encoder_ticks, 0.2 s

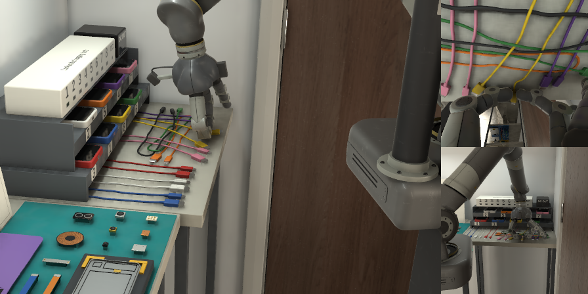R joints -28 41 30 97 -51 71 69, 427 382 859, 1 -22 -98, 96 -27 7, 4, tips 0 -15 158, 30 125 156, 0 13 160, -30 123 158. Torso joints 709. Base. Camera -944 607 1415, 90 -17 -39, -17 -99 4
1729,2517,2391,3155,1465,2857,2838,4,0,-15,158,30,125,156,0,13,160,-30,123,158,709,0,0,2048

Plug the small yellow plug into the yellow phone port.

1729,2518,2391,3155,1465,2856,2838,0,0,-2,150,30,126,155,0,-10,145,-30,126,155,709,0,0,2048
